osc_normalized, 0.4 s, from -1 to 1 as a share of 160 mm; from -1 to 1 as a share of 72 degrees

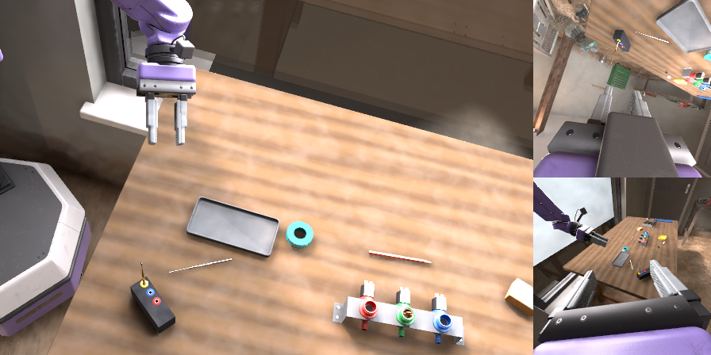R 409 -39 330, 47 83 -31, 88 -45 14, 94. L 490 284 217, 72 -51 -47, 50 85 -16, 36. Camera 1015 -63 1102, -35 41 -84, 64 76 11

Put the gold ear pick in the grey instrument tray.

[0.000, 0.000, 0.000, 0.000, 0.000, 0.000, -1.00, 0.303, -0.345, -0.402, 0.123, 0.033, -0.132, 0.23]
